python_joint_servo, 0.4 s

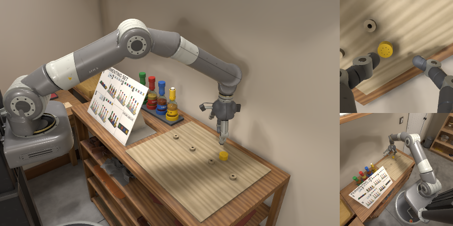R joints 14 58 9 64 -25 69 -89, 757 -110 120, 1 3 -100, 44 90 3, 54, tips 0 -40 176, 30 122 159, 0 38 178, -30 125 157. Torso joints 810. Base. Camera 140 -897 796, 37 78 -50, 91 -42 1
arm.servo_j([0.250, 1.015, 0.152, 1.111, -0.441, 1.199, -1.552])
arm.gripper.move(0.054)
arm.move_thumb(0.000, -0.040, 0.176)
arm.move_index(0.030, 0.122, 0.159)
arm.move_middle(0.000, 0.038, 0.178)
arm.move_ring(-0.030, 0.125, 0.157)
torso.move(0.810)
base.move(0.000, 0.000, 0.000)

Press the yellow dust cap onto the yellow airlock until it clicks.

arm.servo_j([0.286, 1.080, 0.148, 1.049, -0.443, 1.189, -1.591])
arm.move_index(0.030, 0.125, 0.156)
